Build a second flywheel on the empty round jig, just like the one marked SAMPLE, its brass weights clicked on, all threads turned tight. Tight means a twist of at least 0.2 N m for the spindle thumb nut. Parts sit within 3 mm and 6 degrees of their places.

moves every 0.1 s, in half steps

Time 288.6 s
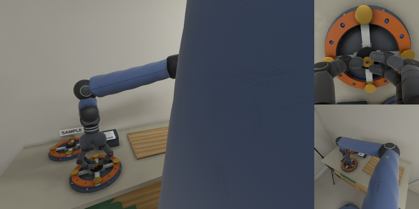C516 R428615391500600500402500481011t500482657i515516660m485516660e523502431

R498498495502590501500
R498500495502590501500e498504499
R498500495500590500500e496492498
R497498496500588500500
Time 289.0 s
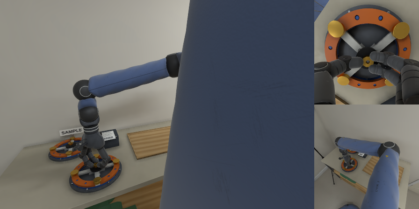C516 R428615391500600500411500546011t500482658i515516660m485516660e523502431

R497500496502590501500
R499500497502574501500
R499500497500540500500
hold
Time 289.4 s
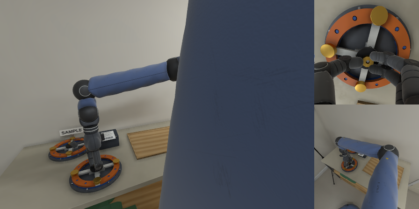C516 R428615390501600500445501584011t500482658i515516660m485516660e523507431

hold
R499498497500500500500
hold
hold
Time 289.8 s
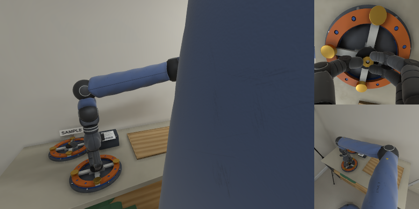C516 R428615390501600499446501584011t500482658i515516660m485516660e524507431

hold
hold
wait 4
R499498497502496501500t500506497i500495497m500494497e500494500
R499500497502490501500t500500499i500499500m500499500e496480500
